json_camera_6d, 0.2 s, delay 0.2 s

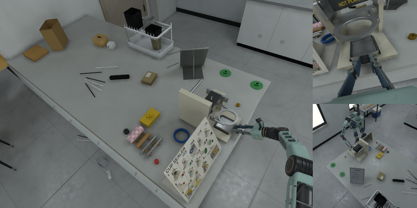R 557 171 1312, -57 0 82, 62 -66 43, 29. Base. Camera 1243, -11 -61 -78
{"arm": {"position": [0.557, 0.171, 1.312], "rotation": [-0.538, -0.755, -0.375, 0.623, -0.656, 0.427], "gripper": 0.029}, "base": [0.000, 0.000, 0.000]}

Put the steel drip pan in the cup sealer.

{"arm": {"position": [0.557, 0.171, 1.312], "rotation": [-0.538, -0.755, -0.375, 0.623, -0.655, 0.427], "gripper": 0.050}, "base": [0.000, 0.000, 0.000]}
